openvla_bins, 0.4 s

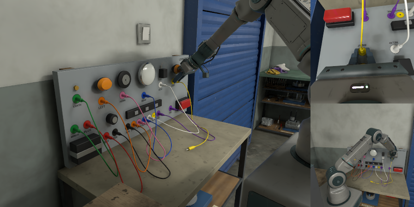R 112 -121 1161, -55 55 62, -62 23 -75, 23. Base. Camera 453, 0 -96 -29

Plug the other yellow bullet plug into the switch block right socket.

156 117 100 128 117 125 53 128 128 128
